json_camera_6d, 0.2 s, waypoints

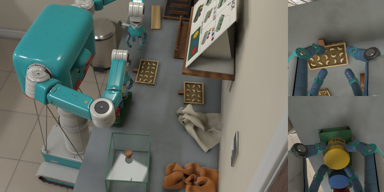R -105 -31 1762, -1 64 77, 39 71 -59, 51, tips 0 -32 123, 32 0 122, 0 32 122, -32 0 123. L -38 -269 1885, -1 64 77, -42 -70 58, 52, tips 0 33 123, 33 0 123, 0 -33 123, -33 0 123. Base. Camera 1419, 0 -64 -76
{"right": {"position": [-0.105, -0.031, 1.762], "rotation": [0.920, -0.298, 0.254, 0.392, 0.709, -0.587], "gripper": 0.051, "thumb": [0.000, -0.032, 0.123], "index": [0.032, 0.000, 0.122], "middle": [0.000, 0.032, 0.122], "ring": [-0.032, 0.000, 0.123]}, "left": {"position": [-0.038, -0.269, 1.885], "rotation": [-0.909, 0.312, -0.277, -0.417, -0.699, 0.581], "gripper": 0.052, "thumb": [0.000, 0.033, 0.123], "index": [0.033, 0.000, 0.123], "middle": [0.000, -0.033, 0.123], "ring": [-0.033, 0.000, 0.123]}, "base": [0.000, 0.000, 0.000]}

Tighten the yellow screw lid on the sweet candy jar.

{"right": {"position": [-0.105, -0.038, 1.755], "rotation": [0.920, -0.298, 0.254, 0.392, 0.709, -0.587], "gripper": 0.052, "thumb": [0.000, -0.032, 0.123], "index": [0.033, 0.000, 0.123], "middle": [0.000, 0.033, 0.123], "ring": [-0.033, 0.000, 0.123]}, "left": {"position": [-0.038, -0.269, 1.885], "rotation": [-0.909, 0.312, -0.276, -0.417, -0.699, 0.582], "gripper": 0.052, "thumb": [0.000, 0.032, 0.123], "index": [0.033, 0.000, 0.123], "middle": [0.000, -0.032, 0.123], "ring": [-0.033, 0.000, 0.123]}, "base": [0.000, 0.000, 0.000]}
